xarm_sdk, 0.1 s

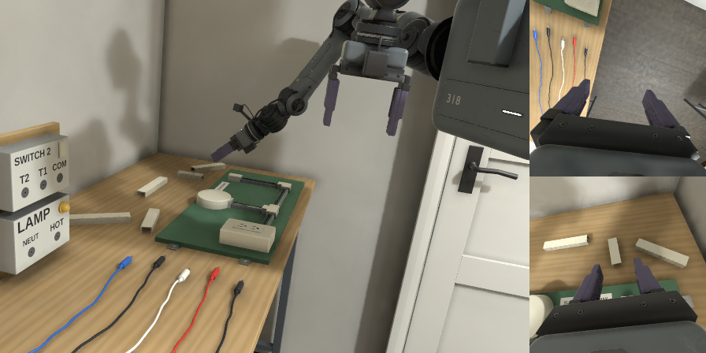R 346 -730 79, 65 -38 -66, -50 -87 0, 56. L 319 -21 334, 1 -3 -100, -91 42 -2, 94. Base. Camera 731 614 451, -36 -89 -29, -93 34 12
right.set_servo_cartesian([346.5, -730.3, 78.6, 179.8, -48.8, -29.9])
right.set_gripper_position(509)
left.set_servo_cartesian([318.7, -21.0, 334.0, -178.8, -1.3, -114.6])
left.set_gripper_position(850)
base.move(0.0, 0.0, 0.0)

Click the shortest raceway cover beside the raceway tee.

right.set_servo_cartesian([391.7, -748.8, 67.6, 180.3, -49.3, -28.6])
left.set_servo_cartesian([318.8, -20.8, 334.2, -178.8, -1.3, -114.6])
base.move(0.2, -0.1, 0.0)
